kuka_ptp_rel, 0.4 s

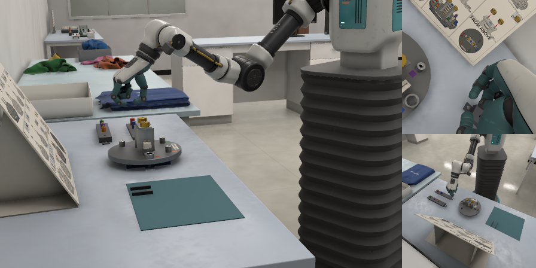R joints 40 16 82 2 -85 11, 607 -385 119, -4 -6 -100, 95 -31 -2, 9, tips 17 30 106, 18 65 107, 6 43 74, -10 40 66, -22 39 59. Torso joints 327. Base. Camera 1465 806 407, -67 -70 -25, -72 69 -2

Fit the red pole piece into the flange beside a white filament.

PTP_REL {A1 -3.72, A2 3.37, A3 2.01, A4 -1.03, A5 -0.34, A6 2.26}
